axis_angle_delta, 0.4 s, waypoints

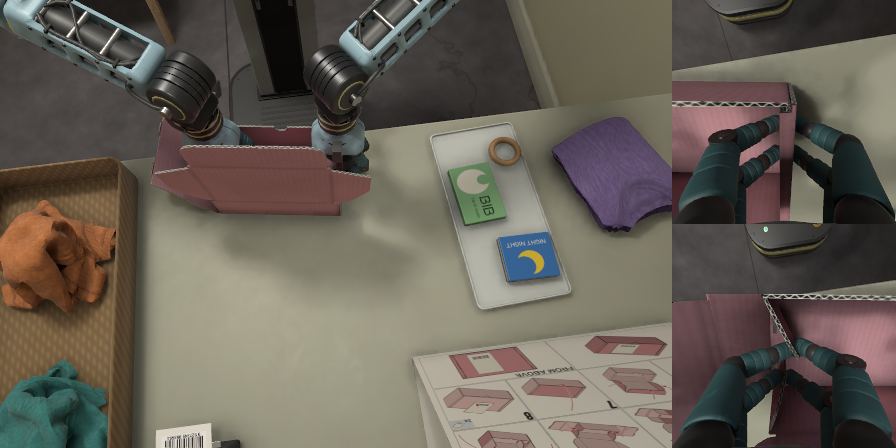R 498 -93 824, 0 1 -100, 13 99 1, 0, tips 17 3 123, 19 17 130, -19 6 127, -19 -8 128. L 515 100 807, 7 -1 -100, 15 99 0, 4, tips 19 12 127, 19 -8 128, -19 -8 127, -19 12 127. Base. Camera 865 67 1507, -33 2 -94, 12 99 -2

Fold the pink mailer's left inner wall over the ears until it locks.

right position: 0.1 -0.1 -0.5; rotation: -0.95 0.27 -0.18 0.5; thumb: 0.1 1.3 -1.0; index: 0.0 -1.9 -0.7; middle: 0.0 -1.0 -0.5; ring: 0.0 1.3 -0.6
left position: 0.0 -0.1 -0.4; rotation: -0.28 0.91 -0.30 0.3; gripper: 1.5; thumb: 0.0 0.5 0.0; index: 0.0 -0.5 0.0; middle: 0.0 -0.5 0.0; ring: 0.0 0.5 0.0
